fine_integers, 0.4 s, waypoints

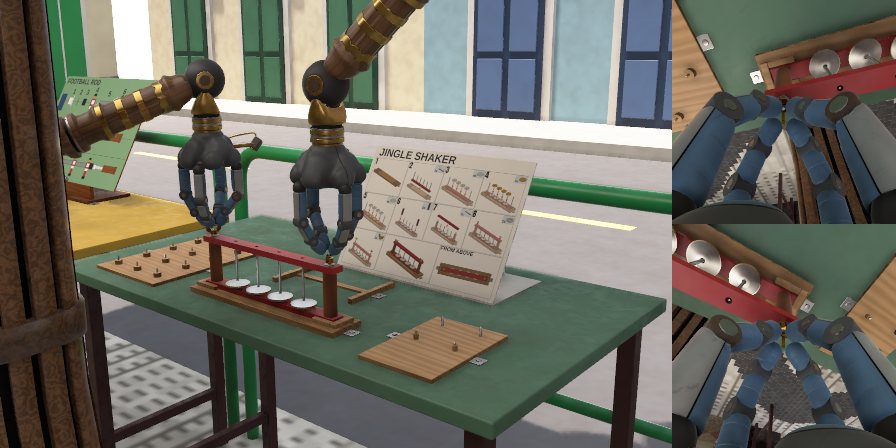R 418 -231 153, 0 0 -100, -30 -95 0, 14, tips 0 -17 179, 16 0 179, 0 17 179, -17 0 179. L 420 99 153, 0 0 -100, 50 -87 0, 13, tips 0 17 179, 17 0 178, 0 -16 179, -17 0 179. Base. Camera -557 -1135 520, 72 65 -24, 67 -74 -2
41829,-23117,15312,-31039,4748,11,1436,0,-1721,17877,1638,-42,17854,-40,1675,17854,-1679,-44,17860,42022,9935,15281,30354,8068,-24,1348,0,1661,17891,1687,48,17832,7,-1646,17873,-1701,15,17852,0,0,0

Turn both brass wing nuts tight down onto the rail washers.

41877,-23046,13726,-30621,6909,49,1438,0,-1721,17873,1627,-47,17855,-91,1603,17819,-1710,-45,17876,42004,10003,13694,30882,5973,-37,1404,0,1666,17891,1719,42,17848,4,-1725,17905,-1709,19,17850,-1,-12,-3
